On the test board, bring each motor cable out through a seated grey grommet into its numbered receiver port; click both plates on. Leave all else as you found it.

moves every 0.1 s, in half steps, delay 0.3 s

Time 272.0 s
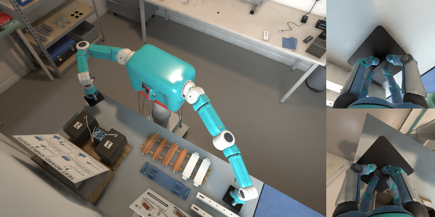C558 R378802462500600500563500423033t500479622i511500623m500525622r490500623e361753532 L611827294500600500562500579034t500525622i512500623m500477622r491500623e589763362

R501494502 L503494501
R501482502e501484504 L503484501e497486499
R501466502498500501500e501470504 L500466500e496468500
R500452500e503462501 L500450500e501458502
R501454502e502464499 L501454502e501462502
R501464502e502470499 L501466502e493468499
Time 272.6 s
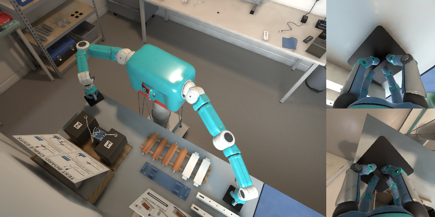C558 R378801462500600500563500423033t500479622i511500623m500525622r490500623e361752532 L612826294500600500562500579034t500525622i512500623m500477622r491500623e588762362

R500468500i469501475r534501472e502472499 L498468501t500481491i473500481m500526486r528500478e472460485
R500468500e502468499 L499466503t500479489i471500478m500529483r531500475e465450482
R501476502e502472499 L500474504t500477487i468500474m500532480r533500471e485464495
Lt500475486i467500472m500534478r535500468e501490504
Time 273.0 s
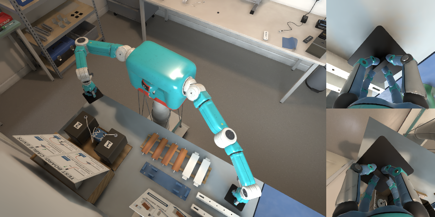C558 R378792462500600500563500422033t500479622i511500623m500525622r490500623e361744532 L612817294500600500562500579034t500525622i512500623m500477622r491500623e588754362

hold
R500498500 Lt500476487r534500469
R498496501500500500500
hold
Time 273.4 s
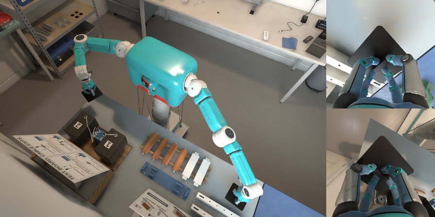C558 R378787462500600500563500422033t500479622i511500623m500525622r490500623e362739532 L611813294500600500562500579034t500524622i512500622m500477622r491500623e584746360

R501494497 L499496498e509504507
R505490491498498501500 L490494502497504499500e549526530
R507488486495494504500i469501475m499463474r533501472 L483492511497508499500e570530545
R509486485493494505500 L484486515496508500500
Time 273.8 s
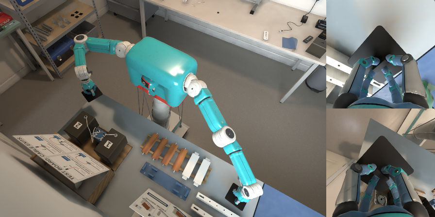C558 R378788462500600500563500422033t500479622i511500623m500525622r490500623e362739532 L611813294500600500562500579033t500524622i512500622m500478622r491500623e584747360

R507488486495494504500 L481490516498508501500
R505486485495494504500 L476490510498508501500
R510480472491492506500 L463486515496514500500
R519468456487486510500 L445480529492522501500
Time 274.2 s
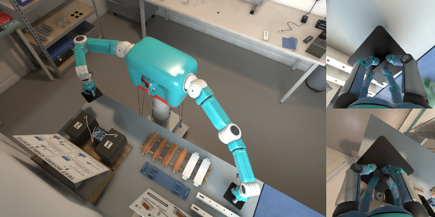C558 R379786459498600497566499424033t500478622i511500623m500525622r490500623e361740530 L609812295501600498565501576033t500524622i512500622m500478622r491500623e595751368

R525460445484480513500 L428476540492528501500
R528456435480478515500 L415472545489532500500
R528454430478476515500 L408470546489534500500
R530452430477476518500 L407470548490534502500
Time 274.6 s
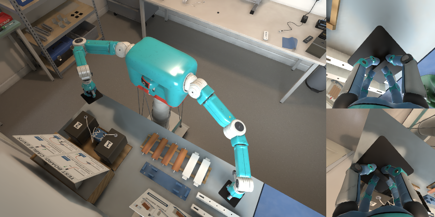C558 R381782453493599490571498429033t500478622i511500623m500525622r490500623e360741525 L600809299500600494573503569033t500524622i512500622m500478622r491500623e604752375

R530452430477476518500 L407470546490534502500
R528454430478476515500 L408470546489534500500
R524458436480478515500 L411470547489536500500
R518464449484482513500 L411470547489536500500i467500473
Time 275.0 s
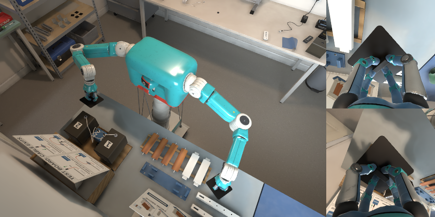C558 R387773438485595473582497443033t500478622i511500623m500525622r490500623e359742511 L582803309499599486587508549033t500524622i512500622m500478622r491500623e612750383

R514474466489488509500 L411470547489534500500
R507486484 L409470547489534500500
R503494497498498501500 L409470547489534500500
L411470547489534500500
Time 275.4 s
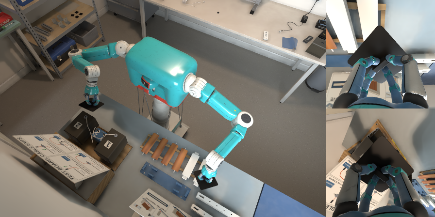C558 R392764423480588457591500458033t500478622i511500623m500525622r490500623e359742499 L562797319495597478597511524033t500524622i512500622m500478622r491500623e614748384

L411470547490534502500
R501498502i469501476m499463474r533501473 L410470545490534502500
L410470545489534500500
L411470547487534501500
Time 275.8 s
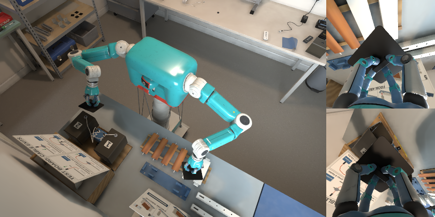C558 R393762421480587455592500460033t500478622i511500623m500525622r490500623e360741497 L542791329489595472599511498033t500524622i512500622m500478622r491500623e611748380

L411470547487534501500
L413470546489534500500
L410470545489536500500e427524458
L410470545489536500500t500475486i468500474e419524459
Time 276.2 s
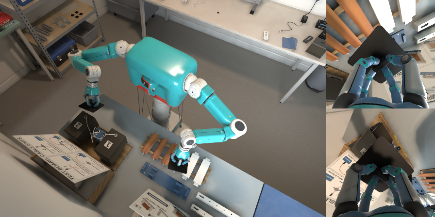C558 R393763421480587455592500460033t500478622i511500623m500525622r490500623e360741497 L522785338481593467596510472033t500524622i512500622m500478622r491500623e602750372

L411470547489534500500
L415470545489532500500
L421472540490530502500
L437478532492524501500
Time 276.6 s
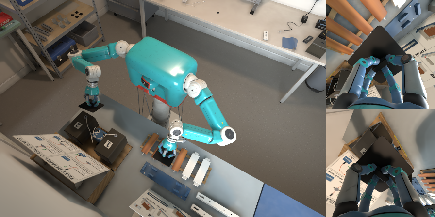C558 R393763421480587455592500460033t500478622i511500623m500525622r490500623e360741497 L503779348473590466585506447033t500524622i512500622m500478622r491500623e586755363

L458484523494518500500
L479490513
hold
L501496502
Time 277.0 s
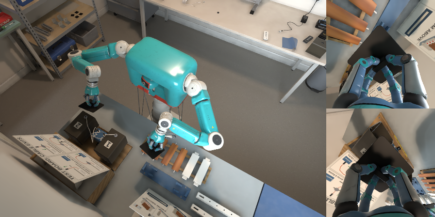C558 R392763421480587455592500460033t500478622i511500623m500525622r490500623e360741497 L486774357465587465572501430033t500524622i512500622m500478622r491500623e569756357

hold
B500500501
B498500508
B496500519
B494500532
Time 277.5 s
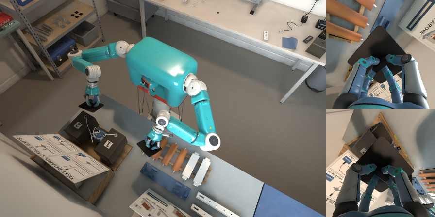C558 R393763421480587455592500460033t500478622i511500623m500525622r490500623e360741497 L483773358464587466569500427033t500524622i512500622m500478622r491500623e566755356

L505496502 B492501543
R502496499 B489502553
B488503562
B486505572
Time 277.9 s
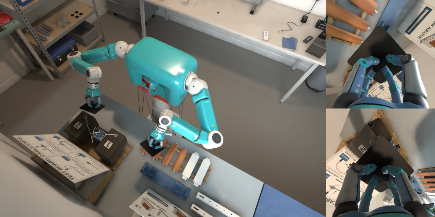C558 R396763418482587454593500464033t500478622i511500623m500525622r490500623e359741492 L489773359465587464572500431033t500524622i512500622m500478622r491500623e572755361

R502498499t500526484i470501477m499463473r533501473 L502498499 B485506581
B484508591
L503498501 B484510596
B485511599
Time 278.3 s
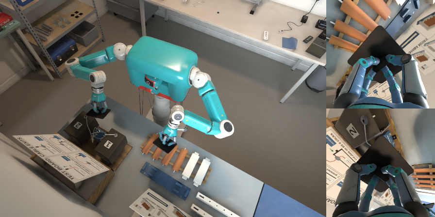C558 R407762408489587452598500478033t500478622i511500623m500525622r490500623e360741476 L508773364471587459581500442033t500524622i512500622m500478622r491500623e590755378

R501498502 Li468501475m501534477r534500470 B486513600
R502498499 B487516596
B488517593
B490519586
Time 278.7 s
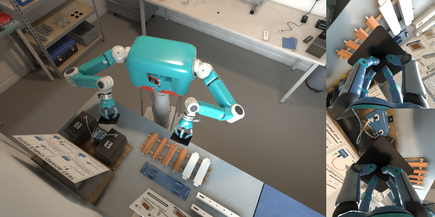C558 R425762397500587450600500499033t500478622i511500623m500525622r490500623e365741454 L533773375480587454592500460033t500524622i512500622m500478622r491500623e610755406

B493521577
B496523564
R500498500 B498524547
R496498501 B499526527
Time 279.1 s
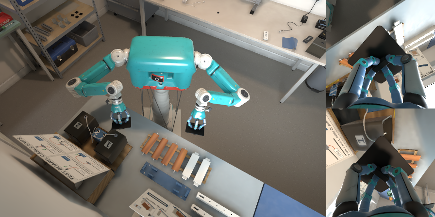C558 R443763390509587451598500518033t500478622i511500623m500525622r490500623e373742434 L553773389489587451598500478033t500524622i512500622m500478622r491500623e623755434

L497496499 B499527509
R497496503 B494528494
L497496503 B485528480
R497494508 B475526480
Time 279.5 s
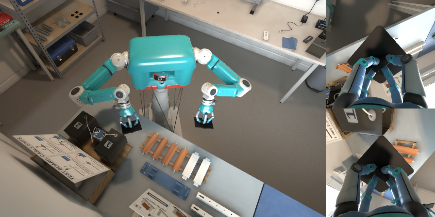C558 R456763385515587453595500530033t500478622i511500623m500525622r490500623e381741421 L565773397495587450600500490033t500524622i512500622m500478622r491500623e629755451

B467523474
R500496504 B461522464
L498496501 B456519457
B453517451
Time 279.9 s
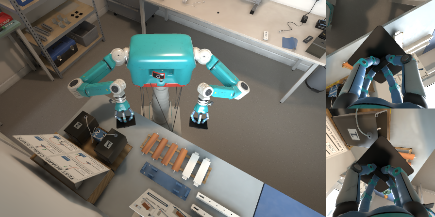C558 R445763397510587452598500521033t500478622i511500623m500525622r490500623e374741440 L555773398491587451598500481033t500524622i512500622m500478622r491500623e624755445

Lt500475485i469501476m501534477 B452514450
R501496502 B452511450
L500498500 B455508452
B460505457
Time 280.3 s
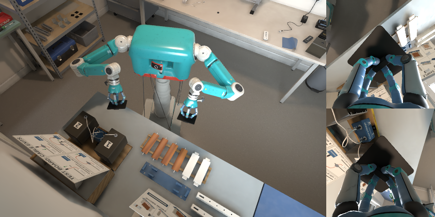C558 R430763429501587451600500502033t500478622i511500623m500525622r490500623e368741484 L538773409482587454593500463033t500524622i512500622m500478622r491500623e614755442

B466503462
B473501468
B482500477
B491499487
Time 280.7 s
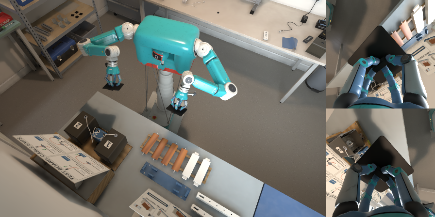C558 R420762464492587451599500484033t500478622i511500623m500525622r490500623e370741529 L523773424473587458584500446033t500524621i512500622m500478622r491500623e604755442

R500500496 L501498497 B500499492
B513499491
R499498498 B527499486
B539498479
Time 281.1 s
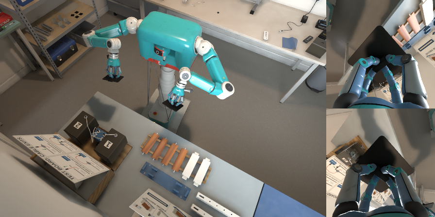C558 R419762478489587452597500477033t500478622i511500623m500525622r490500623e373741546 L519773432470587460581500441033t500524621i512500622m500478622r491500623e601755444

B548497475
R498498501 L497498499 B556497474
L498498501 B561496478
B562495479
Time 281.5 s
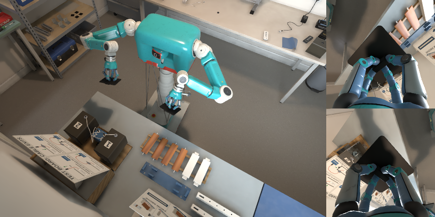C558 R413762470487587452597500475033t500478622i511500623m500525622r490500623e368741540 L512773422470586460579500439033t500524621i512500622m500478622r491500623e595755433

B559495483
R501498502 L503496503 B553494492
B544494499
R504494505 Lm501534476 B531494506
